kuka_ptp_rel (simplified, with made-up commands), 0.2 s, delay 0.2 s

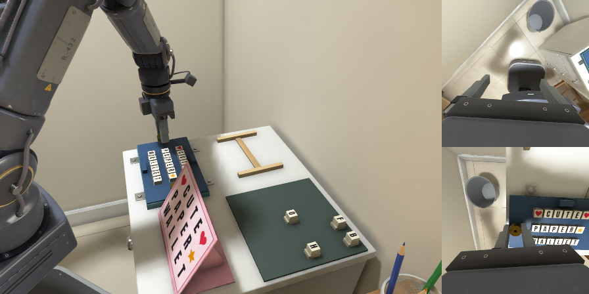R joints -2 36 0 103 -29 46 -119, 463 -205 765, 0 -1 -100, -61 -79 1, 25. L joints -29 7 -9 107 -19 74 26, 368 167 958, 0 0 -100, 0 -100 0, 110. Torso joints 398. Base. Camera -94 -667 1226, 72 37 -58, 46 -89 -1

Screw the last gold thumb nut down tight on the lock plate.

R: PTP_REL {A1 -5.60, A2 0.61, A3 -7.50, A4 0.09, A5 6.11, A6 -1.45, A7 20.58}
R: GRIP(20.3)
L: PTP_REL {A1 0.02, A2 0.05, A3 -0.01, A4 0.04, A5 0.00, A6 -0.08, A7 0.00}
